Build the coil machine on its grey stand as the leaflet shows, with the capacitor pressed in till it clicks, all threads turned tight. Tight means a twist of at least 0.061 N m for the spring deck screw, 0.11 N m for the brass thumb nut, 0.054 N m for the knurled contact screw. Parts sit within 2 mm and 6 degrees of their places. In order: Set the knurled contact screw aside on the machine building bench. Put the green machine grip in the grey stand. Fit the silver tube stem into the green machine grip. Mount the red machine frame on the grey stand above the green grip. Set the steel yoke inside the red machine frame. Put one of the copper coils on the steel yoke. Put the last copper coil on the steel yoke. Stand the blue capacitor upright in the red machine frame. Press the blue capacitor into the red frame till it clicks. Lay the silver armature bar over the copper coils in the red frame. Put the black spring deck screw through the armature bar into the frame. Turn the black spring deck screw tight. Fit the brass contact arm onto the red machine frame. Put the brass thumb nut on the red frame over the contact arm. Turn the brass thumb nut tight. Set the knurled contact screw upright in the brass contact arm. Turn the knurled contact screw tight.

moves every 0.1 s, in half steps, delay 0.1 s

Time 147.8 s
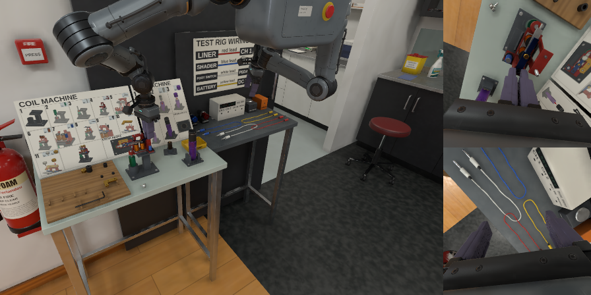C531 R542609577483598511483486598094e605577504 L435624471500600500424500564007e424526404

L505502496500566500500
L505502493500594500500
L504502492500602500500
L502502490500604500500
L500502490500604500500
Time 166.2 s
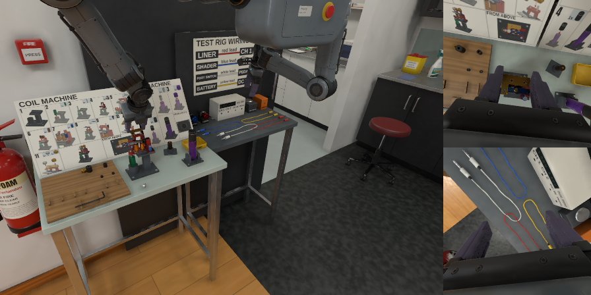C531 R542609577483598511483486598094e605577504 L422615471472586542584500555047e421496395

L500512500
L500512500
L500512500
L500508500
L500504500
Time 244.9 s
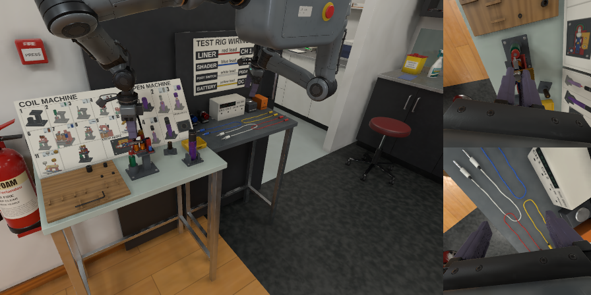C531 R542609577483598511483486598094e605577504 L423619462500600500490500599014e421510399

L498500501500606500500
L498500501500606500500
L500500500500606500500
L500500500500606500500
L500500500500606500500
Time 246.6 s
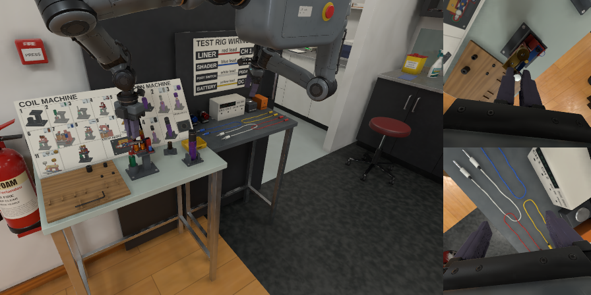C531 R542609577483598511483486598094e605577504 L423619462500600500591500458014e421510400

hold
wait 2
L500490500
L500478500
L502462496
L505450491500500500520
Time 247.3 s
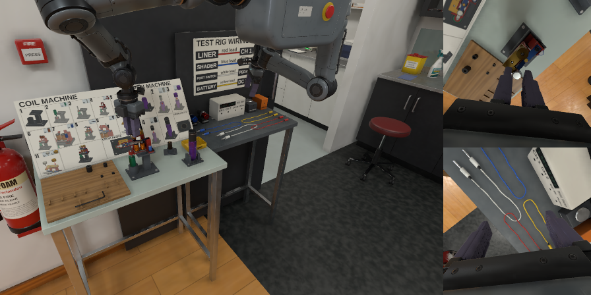C531 R542609577483598511483486598094e605577504 L423616462500600500590500457020e420508400

L514444479
L524440465
L530440458
L529444456
L522456467
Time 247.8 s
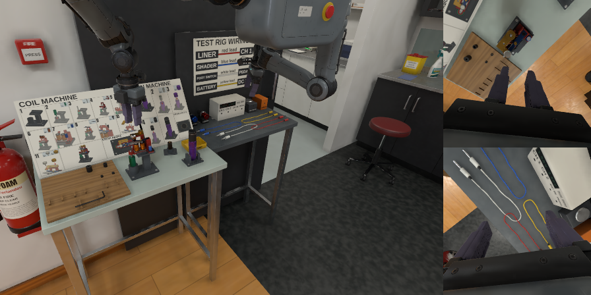C531 R542609577483598511483486598094e605577504 L428601455499600500590501457037e421487396

L515472480
L508488491
hold
hold
hold
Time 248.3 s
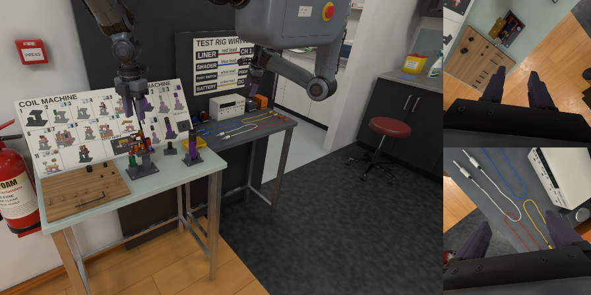C531 R542609577483598511483486598094e605577504 L431594450500600500590500457040e423474396

hold
hold
hold
hold
hold
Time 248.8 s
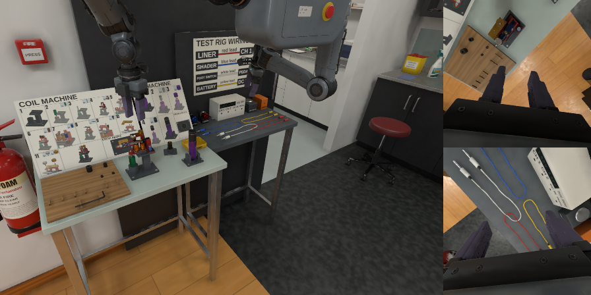C531 R542609577483598511483486598094e605577504 L431594450500600500590500457040e423474396

hold
hold
hold
hold
hold
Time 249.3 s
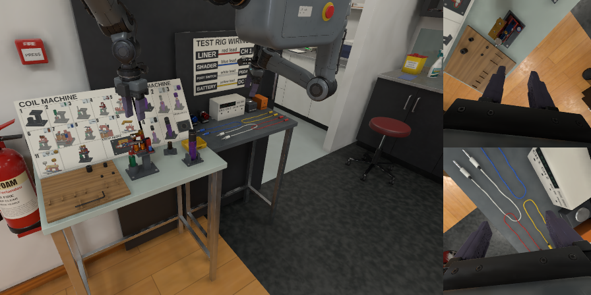C531 R542609577483598511483486598094e605577504 L431594450500600500590500457040e423474396

done
